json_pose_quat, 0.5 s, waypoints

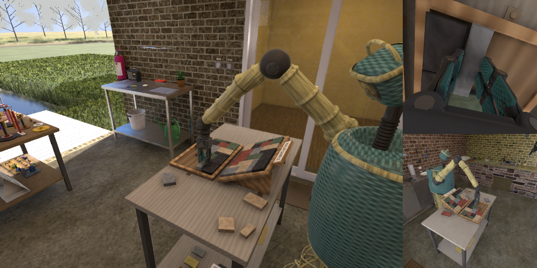R 781 -125 62, 0 0 -100, 100 2 0, 32. Base. Camera 192 806 756, 49 -76 -43, -84 -54 -1
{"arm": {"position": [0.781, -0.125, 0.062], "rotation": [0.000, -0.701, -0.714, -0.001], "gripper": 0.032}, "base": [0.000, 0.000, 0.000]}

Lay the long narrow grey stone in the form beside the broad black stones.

{"arm": {"position": [0.776, -0.129, 0.053], "rotation": [0.000, -0.701, -0.713, 0.000], "gripper": 0.022}}
